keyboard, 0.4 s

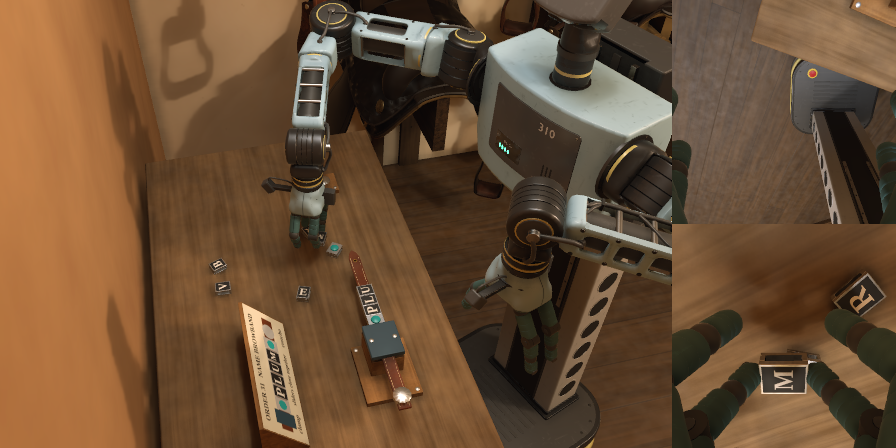R -67 1009 1012, -1 100 0, 22 0 98, 44, tips 19 -30 131, 19 30 131, -19 20 134, -19 -21 134. L 232 802 613, 0 100 0, -54 0 84, 112, tips 19 66 131, 19 -66 131, -19 -66 131, -19 66 131. Base. Camera 1071, -1 70 72, 100 1 0

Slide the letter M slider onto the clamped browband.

R> d47 r5 w4 e42 x1
